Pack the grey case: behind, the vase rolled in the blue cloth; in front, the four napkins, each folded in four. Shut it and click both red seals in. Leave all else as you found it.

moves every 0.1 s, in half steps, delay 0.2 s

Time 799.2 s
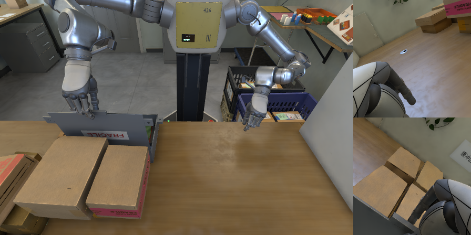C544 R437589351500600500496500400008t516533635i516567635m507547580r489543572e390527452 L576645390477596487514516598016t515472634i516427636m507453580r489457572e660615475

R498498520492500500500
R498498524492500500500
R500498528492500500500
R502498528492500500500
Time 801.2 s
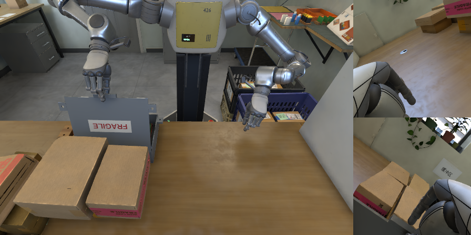C544 R438592375499596472496472404008t516533635i516568635m507547580r489543572e378533476 L576645390477596487514516598016t515472634i516427636m507453580r489457572e660615475

R502506520494500500500
R500504516496500500500
R500502512498500500500
R502500508498500500500
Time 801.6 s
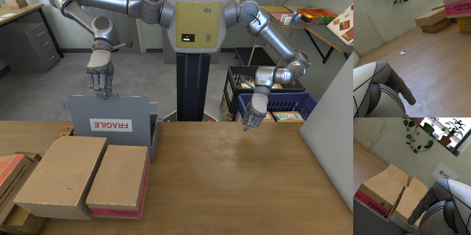C544 R438594379499595468496468405008t516533635i516568635m507547580r489543572e377534479 L576645390477596487514516598016t515472634i516427636m507453580r489457572e660615475

R502500504
hold
hold
R500500506
R500502510498500500500
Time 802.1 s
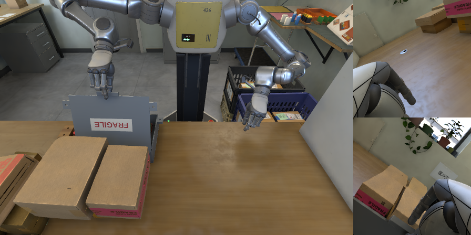C544 R438594380499595468496468405008t516533635i516568635m507547580r489543572e377534480 L576645390477596487514516598016t515472634i516427636m507453580r489457572e659615475

R500506516494500500500
R500508520492500500500
R502510526492500500500
R502512528492500500500
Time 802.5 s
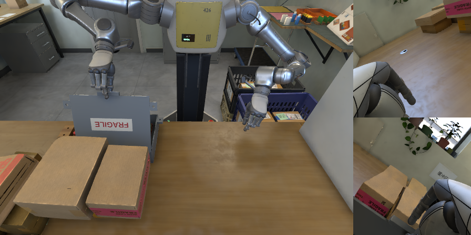C544 R438595382498594465496465406008t516533635i516568635m507547580r489543572e376535482 L576645390477596487514516598016t515472634i516427636m507453580r489457572e659615475

R502514528492500500500
R502516528492500500500
R500516528490500500500
R500516528490500500500e502490504
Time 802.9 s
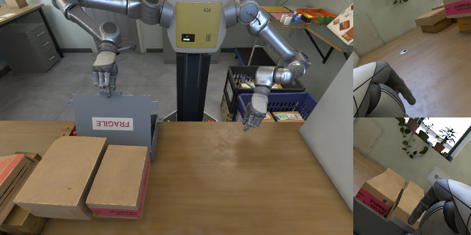C544 R439598387498591459496459409008t516533635i516568635m507547580r489543572e375536485 L576645390477596487514516598016t515472634i516427636m507453580r489457572e659615475

R500518526492500500500t500501499e506478496
R502516524492500500500e506482492
R502518524492500500500e504492492
R502518524492500500500e502500492
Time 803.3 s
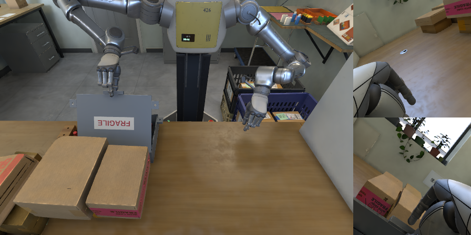C544 R439602392498588453496453412008t516533634i516568635m507547580r489543572e375534486 L576645390477596487514516598016t515472634i517427636m507453580r489457572e659615475

R502518524492500500500e498508494
R502520524492500500500e496514494
R500522524492500500500t500501500
R500522522492500500500
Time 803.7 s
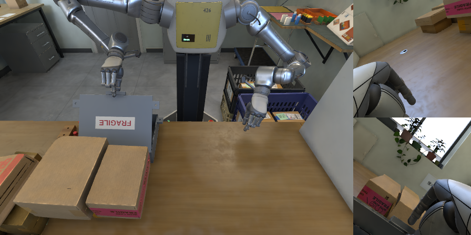C544 R439606397498585447496447415008t516533634i516568635m507547580r489543572e375535485 L576645390477596487514516598016t515472634i516427636m507453580r489457572e659615475

R502522522490500500500
R502522522490500500500
R500522520492498500500
R500524518492498502500
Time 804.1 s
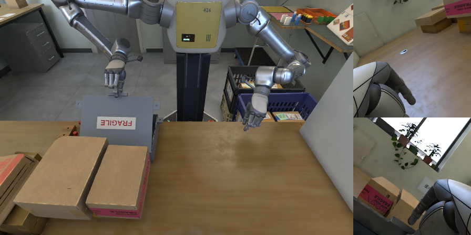C544 R439611401498581441496441420008t516533634i516568635m507547580r489543572e375539483 L576645390477596487514516598016t515472634i516427636m507453580r489457572e659615475

R502524518492500502500t500502500e498532486
R502524518492500500500e498536490
R500524518490500500500e498534488
R500524518490500500500
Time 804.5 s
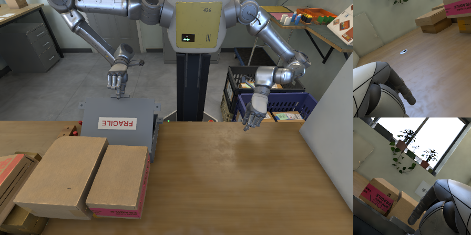C544 R439616405497577436497436423008t516533634i516568635m507547580r489543572e374545481 L576645390477596487514516598016t515472634i516427636m507453580r489457572e659615475

R502526516492500500500
R502526516492500500500
R502526516492500500500
R500526514490500500500t500501500
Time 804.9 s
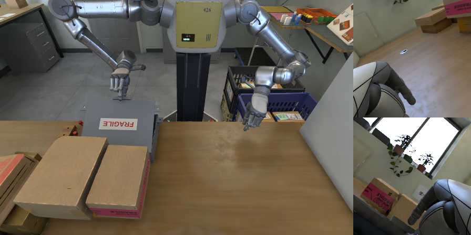C544 R440622408497572431497431428008t516534634i516568635m507547580r489543572e374552477 L576645390477596487514516598016t515472634i516427636m507453580r489457572e659615475

R500526512490500500500
R502528512492502500500
R502528512492502502500
R500528510492500502500e506544496
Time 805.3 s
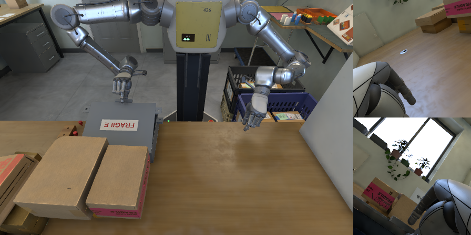C544 R440627411498567426497426433008t516534635i516568635m507547580r489543572e375560474 L576645390477596487514516598016t515472634i516427636m507453580r489457572e659615475

R500528510490500500500
R500526512490500500500
R502522510492500500500
R502520508494500500500
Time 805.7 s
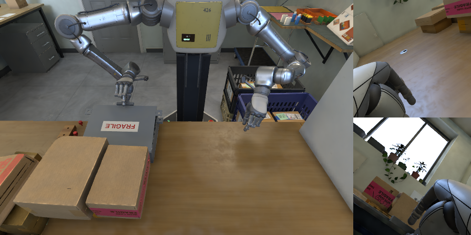C544 R439634413497561421497421439008t516534635i516568635m507547580r489543572e376569473 L576645390477596487514516598016t515472634i517427636m507453580r489457572e659615475

R500516508496500500500t500501499
R502510506496500500500
hold
R500500502
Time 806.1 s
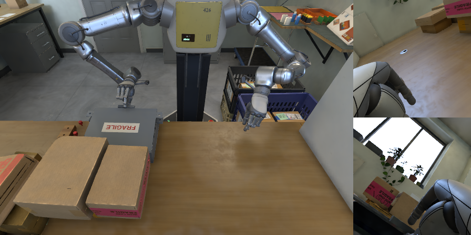C544 R440638414497558419497419442008t516534634i516568635m507547580r489543572e377574472 L576645390477596487514516598016t515472634i516427636m507453580r489457572e659615475

hold
hold
R500500504
R500502504
R502504504498500500500t500501500
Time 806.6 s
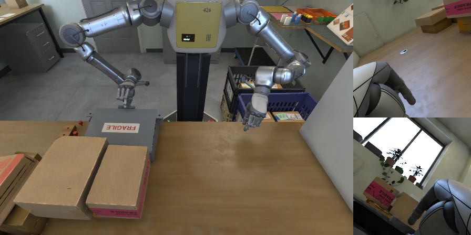C544 R440638414497557418497418443008t516534634i516568635m507547580r489543572e377574472 L576645390477596487514516598016t515472634i516427636m507453580r489457572e659615475

R502506504496500500500
R502510506e500518510
R500510506496500500500t500501500e498520516
R500510506496500500500
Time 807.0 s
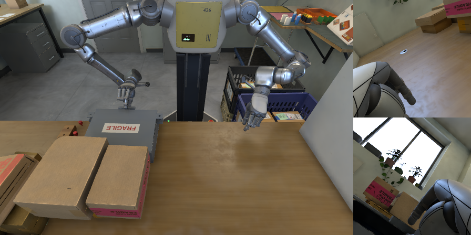C544 R440641414497556417497417444008t516533634i516568635m507547580r489543572e378577472 L576645389477596487514516598016t515472634i516427636m507453580r489457572e659615475

R500510504496500500500
R502510502496500502500t500501500
R502512502496500500500
R500512502496500500500
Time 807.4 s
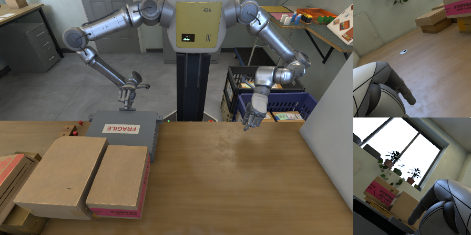C544 R440643415496553416498415447009t516533634i516568635m507547580r489543572e378581473 L576645390477596487514516598016t515472634i517427636m507453580r489457572e659615475

R500510504496500500500
R500510502
R500508502498500500500t500499500
R502506502498500500500
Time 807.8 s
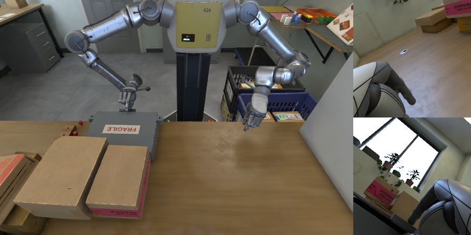C544 R440645415497551414498414449007t516534634i516568635m507547580r489543572e379584473 L576645390477596487514516598016t515472634i516427636m507453580r489457572e659615475

R500504502
hold
hold
hold
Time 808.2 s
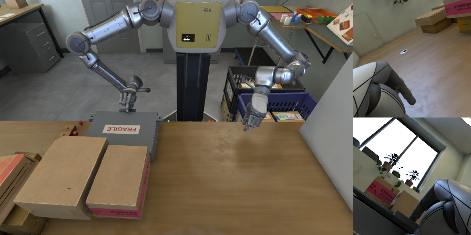C544 R440647415497551414498414449009t516533634i516568635m507547580r489543572e379585473 L576645390477596487514516598016t515472634i516427636m507453580r489457572e659615475

R502498504
R502498508
R502498512
R500498514t500499500
R502498516
R502498518i500498499
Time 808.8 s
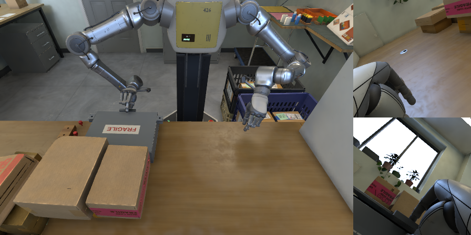C544 R440647416497551414498414449010t516533634i516570636m507547580r489543572e379585473 L576645389477596487514516598016t515472634i516427636m507453580r489457572e659615475

R502496518498500500500
R502496516t500499500i500499499
R502496512502500500500
R500494510508500500500t500498500
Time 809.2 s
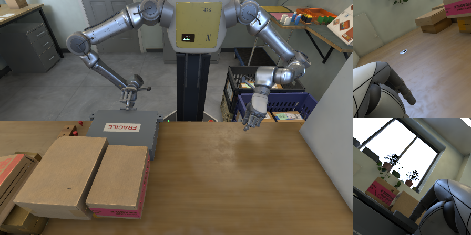C544 R440646419496550414498413450011t516532634i516570635m507547580r489543572e379586475 L576645390477596487514516598016t515472634i517427636m507453580r489457572e659615475

R496486510512500500500
R492480508516500500500t500498500i501499500
R486472506520500500500i500501500
R484468506520500500500i500502500
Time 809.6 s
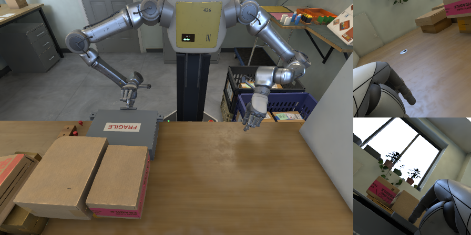C544 R440645421496556417497417444012t515530634i516570635m507547580r489543572e377581477 L576645390477596487514516598016t515472634i516427636m507453580r489457572e659615475

R482466506518500500500
R484468504514500500500t500499500i500502500
R488474504510500498500
R490482504508500498500
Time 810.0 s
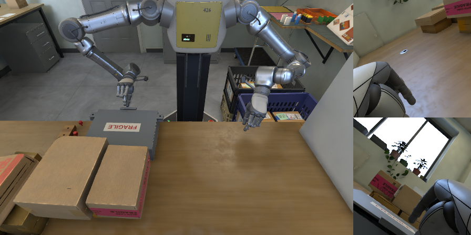C544 R436639423496567426497426433014t515529634i517571635m507547580r489543572e373567483 L576645390477596487514516598016t515472634i516427636m507453580r489457572e659615475

hold
hold
hold
R498496496504500500500
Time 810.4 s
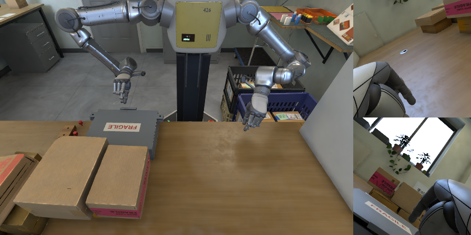C544 R434636423497571430496430429015t515529634i517572635m507547580r489543572e372562485 L576645390477596487514516598016t515472634i516427636m507453580r489457572e659615475

R494492492508500500500
R488490488514500500500
R484490484520500500500
R482490480524500500500
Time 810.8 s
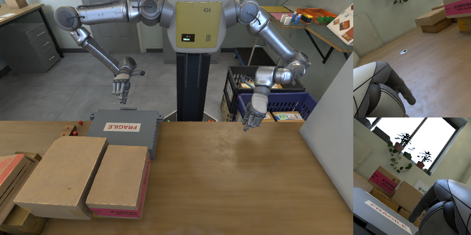C544 R433636422497574433496433426015t515528634i517572635m507547580r489543572e372557487 L576645390477596487514516598016t515472634i516427636m507453580r489457572e659615475

R480490476528500500500
R478492476530500500500
R478492476528500500500
R478494476528500498500
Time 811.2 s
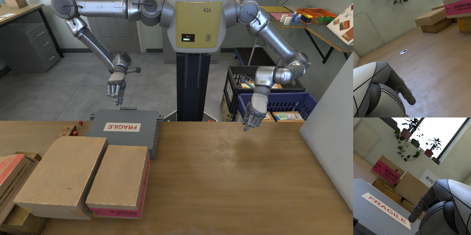C544 R429635417497586448496448415015t515528634i517572635m507547580r489543572e372546492 L576645390477596487514516598016t515472634i516427636m507453580r489457572e659615475

R480496476528500498500
R480498476528500500500
R480502476528500500500
R480508478528500500500
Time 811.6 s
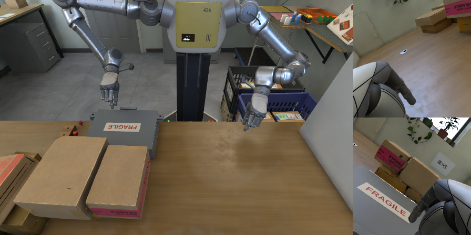C544 R424635412499595468496468405015t515528634i517572635m507547580r489543572e373539495 L576645390477596487514516598016t515472634i516427636m507453580r489457572e659615475

R482512478528500500500
R484516480524500500500
R486516482522502500500
R490512488516502500500
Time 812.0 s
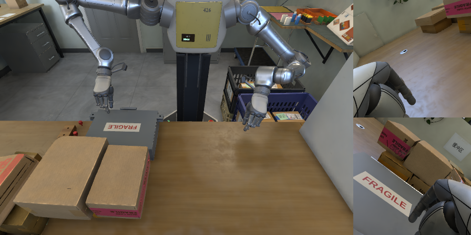C544 R420637408500599489496489401015t515528634i517572635m507547580r489543572e373538492 L576645390477596487514516598016t515472634i517427636m507453580r489457572e659615475

R494508494510500500500
R498504500506500500500
hold
R500498502
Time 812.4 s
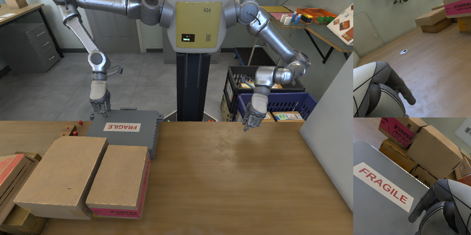C544 R418640406500600500496500400015t515528634i517572635m507547580r489543572e374539488 L576645390477596487514516598016t515472634i516427636m507453580r489457572e659615475

hold
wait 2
R502502502
R500504502
R500506500
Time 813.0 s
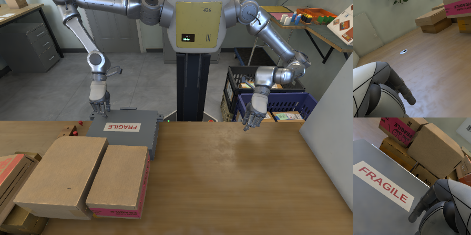C544 R418640406500600500496500400015t515528634i517572635m507547580r489543572e374539488 L576645390477596487514516598016t515472634i516427636m507453580r489457572e659615475

R500506502
R502506502e502500488
R502506502
R500506502
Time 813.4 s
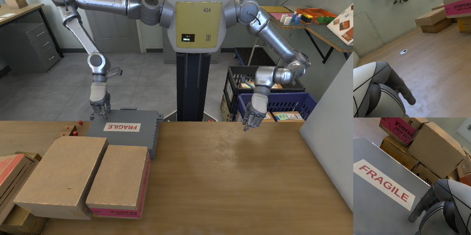C544 R418642406500600500496500400015t515529634i517572635m507547580r489543572e374539487 L576645390477596487514516598016t515472634i516427636m507453580r489457572e659615475

R500508502
R500510502
R500510502
R500508502
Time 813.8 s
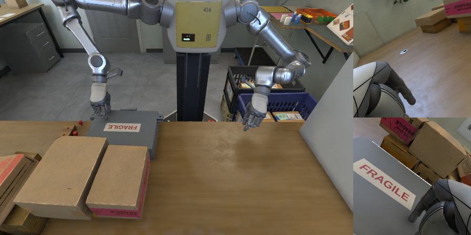C544 R418643406500600500496500400015t515529634i517572635m507547580r489543572e374540486 L576645390477596487514516598016t515472634i516427636m507453580r489457572e659615475

hold
hold
Rt500504500i500498500m500500499r500500499
Rt501509498i501493498m500500497r500500497
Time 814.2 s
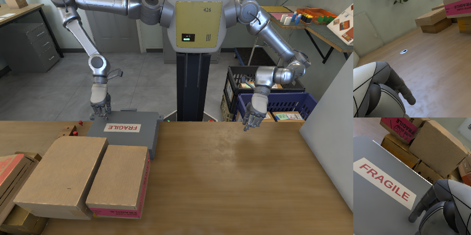C544 R418644406500600500496500400015t515529634i517572635m507547580r489543572e374540486 L576645390477596487514516598016t515472634i516427636m507453580r489457572e659615475

R500500502t501514496i501488497m500500496
R500494500t499497500i499503501m500500501r500500501
R500484502
R498478502
R494476502
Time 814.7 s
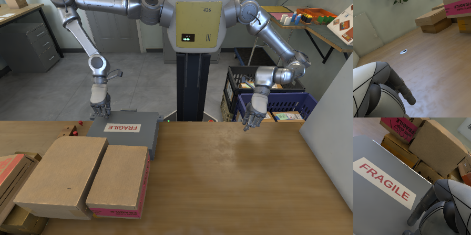C544 R417643406500600500496500400007t516534633i517568634m507547579r489543570e374539487 L576646389477596487514516598016t515472634i517427636m507453580r489457572e659615475

R490476502
R482478504
R472480506
R458480508
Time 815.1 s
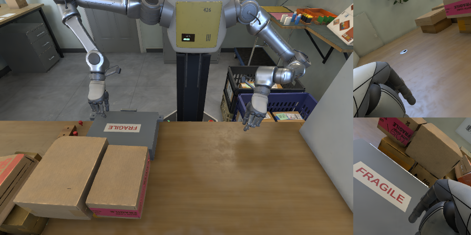C544 R416639406500600500496500400015t515528634i516572635m507547580r489543571e374537491 L576645390477596487514516598016t515472634i517427636m507453580r489457572e659615475

R450480508
R446484508
R448486508
R460490506
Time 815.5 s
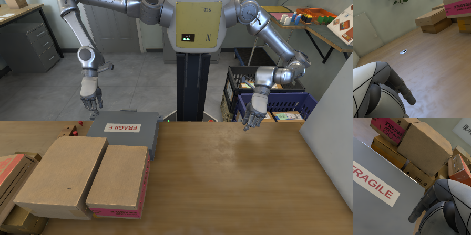C544 R406635407500600500496500400015t515528634i516572635m507547580r489543571e374533498 L576645390477596487514516598016t515472634i516427636m507453580r489457572e659615475

R472492506
R486496504
R496498502
hold
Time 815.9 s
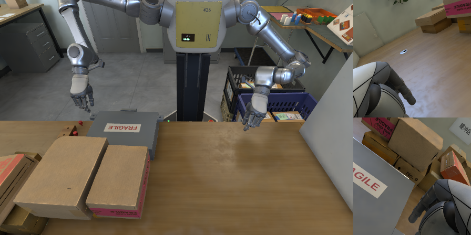C544 R398633409500600500496500400015t515528634i516572635m507547580r489543571e374532502 L576645390477596487514516598016t515472634i516427636m507453580r489457572e659615475

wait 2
Rt499496501i500506501m499500503
Rt497486503i502517503m499503522
Rt495472501i505528501m497526545
Rt495469498i505527499m499550548
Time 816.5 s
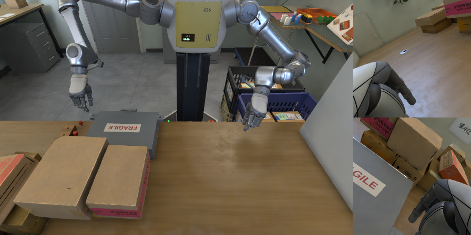C544 R398633409500600500496500400020t514526635i516576636m507547583r489543571e374532502 L576645390477596487514516598016t515472634i516427636m507453580r489457572e659615475

Ri506519498m500558529
Rt498488497i505510498m503538508
Ri503506499m502518500
Rm501506499
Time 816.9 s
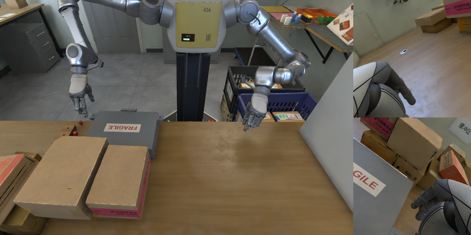C544 R398633409500600500496500400096t509493634i523608636m505602636r489543571e374532502 L576645390477596487514516598016t515472634i516427636m507453580r489457572e659615475

R500498502t500502500i500499500m500500499
R494498504t500502501
R488498504t501504501i501501500m500499500
R482500504t501505501i501501499m500497501
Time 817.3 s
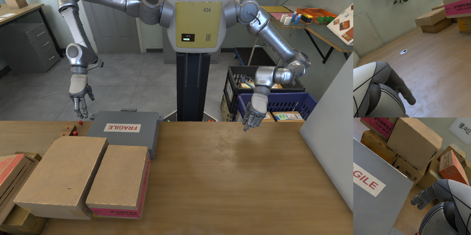C544 R398633409500600500496500400102t509491633i525608636m507611635r489543571e374532502 L576645390477596487514516598016t515472634i516427636m507453580r489457572e659615475

R476502504t501506500i501499498m500493500
R470504506i500495499m500491500
R466508506t501504500i500494499m500495500
R468510506t501506500i500493499m500495500
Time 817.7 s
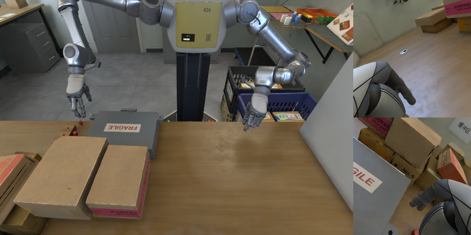C544 R393634409500600500496500400091t510498634i526604636m507605635r489543571e374532503 L576645390477596487514516598016t515472634i516427636m507453580r489457572e659615475

R470512506t501509500i500491500m500494500
R472512506t502510500i500490500m500491500
R474514504t502510500i500490500m500490500
R476518504t502510500i500490500m500489500
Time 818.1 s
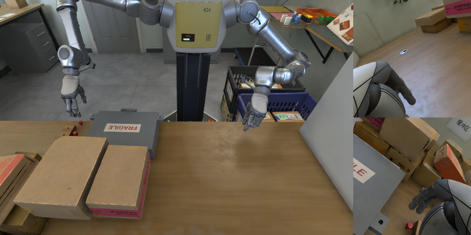C544 R386637410500600500496500400074t511506634i526594635m507597635r489543571e374532503 L576645390477596487514516598016t515472634i516427636m507453580r489457572e659615475

R478520504t502511500i500495500m500489500
R478524504t502510500i500495500m500489500
R480528504t501509500i500494500m500495500
R484532506t501508500m500495500
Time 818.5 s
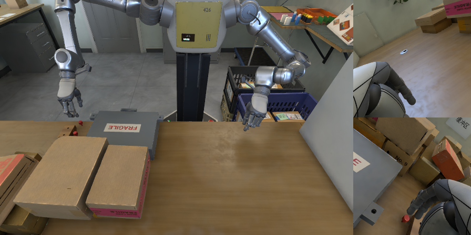C544 R380641411500600500496500400049t513519634i526584636m507583635r489543571e374534501 L576645390477596487514516598016t515472634i516427636m507453580r489457572e659615475

R488532506t500502500i500495500m500495500
R490524506t500502500i500495500m500495500
R496516506t500503500i500495500m500495500
R498506504i500496500
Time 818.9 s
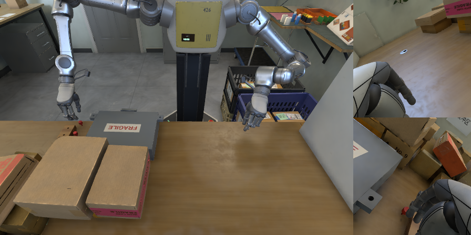C544 R377648411500600501496501400034t515526634i526577636m507576635r489543571e373539499 L576645390477596487514516598016t515472634i516427636m507453580r489457572e659615475

Rm500498499
Rt500499500m500499500
Rt500501500i500498500m500499500
Ri500499500m500500501
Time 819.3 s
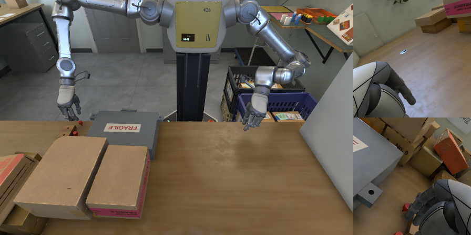C544 R376650412500600500495500400027t515529634i526572636m506571635r489543571e372540500 L576645390477596487514516598016t515472634i516427636m507453580r489457572e659615475

R502500502500496502500t500501500
R502502502500494502500
R500504504500490500500
R498504504498486500500
R498508506498482500500
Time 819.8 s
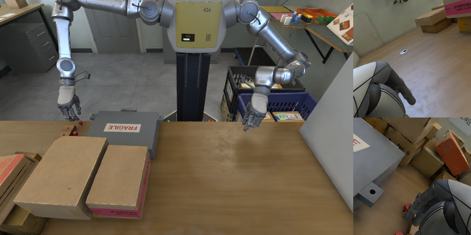C544 R376650411499600501499501400026t515530634i526571636m506572636r489543571e372542500 L576645390477596487514516598016t515472634i516427636m507453580r489457572e659615475

R500508504500482500500
R500508502500480500500e496534508
R500508502498480500500e496538510
R500512506500482500500e496534510
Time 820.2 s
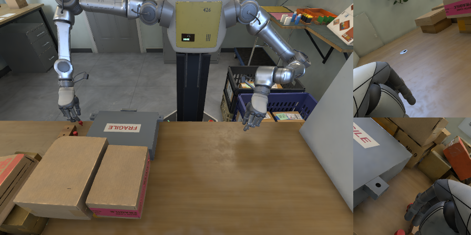C544 R376652412500600500512500401026t515530634i526571636m506572636r489543571e371548503 L576645390477596487514516598016t515472634i516427636m507453580r489457572e659615475

R500510502500484500500e498526500
R500512502e498520500
R502512502
R502512502500500500500
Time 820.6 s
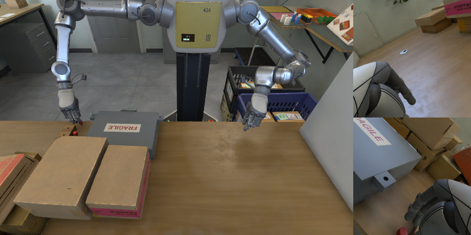C544 R376655412500600500525500403026t515530634i526571636m506572636r489543571e371554505 L576646390477596487514516598016t515472634i516427636m507453580r489457572e660615475

R502514502
R502510502
R502508502
R502506502
